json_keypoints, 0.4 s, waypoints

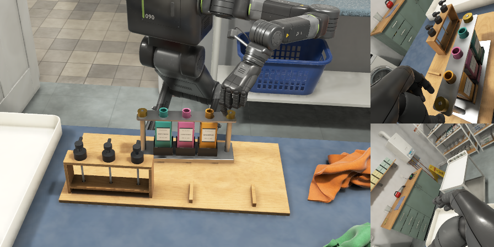R 497 -186 537, 83 53 -18, 50 -85 -17, 96, tips 15 -12 123, 21 106 124, 4 106 125, -13 107 122, -28 104 102. L 424 393 187, -1 1 -100, -94 35 1, 26, tips 15 -18 125, 15 -75 126, 6 -43 74, -10 -40 66, -21 -39 60. Base. Camera 1506 695 933, -75 -31 -59, -40 92 3
{"right": {"points": [397.1, -249.4, 557.9, 467.9, -137.1, 546.4, 526.0, -235.5, 526.9], "thumb": [14.9, -12.0, 123.1], "index": [21.1, 105.6, 124.2], "middle": [3.9, 106.3, 125.3], "ring": [-12.6, 106.7, 121.6], "little": [-28.2, 104.4, 102.2]}, "left": {"points": [425.2, 392.2, 307.1, 403.0, 400.9, 187.3, 446.0, 384.9, 186.9], "thumb": [14.8, -18.5, 124.7], "index": [14.9, -75.3, 125.9], "middle": [6.2, -43.3, 73.9], "ring": [-9.6, -40.3, 66.3], "little": [-21.4, -39.2, 59.6]}, "base": [0.0, 0.0, 0.000]}

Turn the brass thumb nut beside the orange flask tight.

{"right": {"points": [397.3, -249.3, 557.8, 468.1, -136.9, 546.3, 526.2, -235.4, 526.8]}, "left": {"points": [423.4, 394.0, 307.3, 400.2, 397.7, 187.4, 445.4, 391.0, 187.2], "thumb": [14.9, -18.5, 124.7], "index": [14.7, -74.9, 125.9], "middle": [6.2, -43.3, 74.0], "ring": [-9.6, -40.3, 66.5], "little": [-21.7, -39.3, 59.5]}, "base": [-0.1, 0.0, 0.000]}
